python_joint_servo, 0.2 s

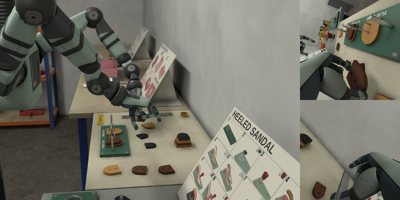R joints 149 33 16 133 24 38 -17, 508 -232 164, 32 -1 -95, 95 -1 32, 43, tips 13 1 104, 12 78 105, 5 36 62, -8 34 55. L joints 123 15 11 97 -28 -23 -111, 510 83 65, 34 -14 -93, 33 95 -2, 36, tips 12 -5 104, 13 -70 105, 5 -38 52, -8 -36 47. Torso joints 692. Base. Camera 392 -1196 553, 12 94 -31, 99 -13 1
right.servo_j([2.608, 0.574, 0.280, 2.316, 0.410, 0.657, -0.303])
right.gripper.move(0.043)
right.move_thumb(0.013, 0.001, 0.104)
right.move_index(0.012, 0.078, 0.105)
right.move_middle(0.005, 0.036, 0.062)
right.move_ring(-0.008, 0.034, 0.055)
left.servo_j([2.144, 0.258, 0.192, 1.696, -0.495, -0.402, -1.933])
left.gripper.move(0.036)
left.move_thumb(0.012, -0.005, 0.104)
left.move_index(0.013, -0.070, 0.105)
left.move_middle(0.005, -0.038, 0.052)
left.move_ring(-0.008, -0.036, 0.047)
torso.move(0.692)
base.move(0.000, 0.000, 0.000)

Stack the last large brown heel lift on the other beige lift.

right.servo_j([2.606, 0.575, 0.279, 2.316, 0.408, 0.659, -0.305])
right.gripper.move(0.044)
right.move_thumb(0.013, 0.000, 0.104)
left.servo_j([2.135, 0.219, 0.178, 1.649, -0.573, -0.631, -2.100])
left.gripper.move(0.021)
left.move_thumb(0.013, -0.021, 0.103)
left.move_index(0.014, -0.055, 0.103)
